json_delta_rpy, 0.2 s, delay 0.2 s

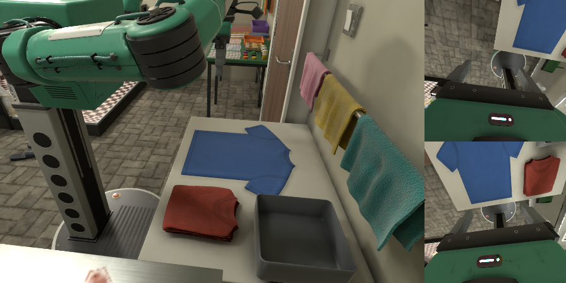R 500 -35 351, 0 0 -100, 0 -100 0, 110. L 408 293 389, 0 0 -100, 0 -100 0, 110. Base. Camera 547 -779 571, -7 83 -55, 99 10 3

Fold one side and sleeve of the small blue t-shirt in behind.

{"left": {"position": {"x": 1.9, "y": 14.3, "z": 0.7}, "rotation": {"roll": -0.8, "pitch": -1.0, "yaw": 2.1}}}
